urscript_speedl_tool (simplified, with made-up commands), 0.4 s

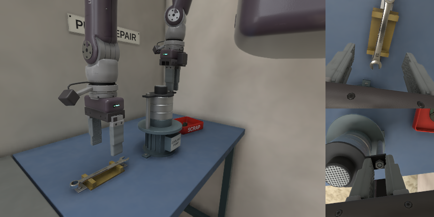R 35 60 597, -1 100 0, 59 0 81, 21. L -138 189 393, 0 100 0, -79 0 61, 76. Base. Camera 276, 1 23 97, 100 -3 0

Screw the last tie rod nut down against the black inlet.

right: speedl(in_tool([0.001, 0.000, 0.001, 0.00, 0.00, 0.12]), a=5)
right: rq_move(231)
left: speedl(in_tool([0.000, 0.000, 0.000, 0.00, 0.00, 0.00]), a=5)
left: rq_move(48)
set_base([0.000, 0.000, 0.000])
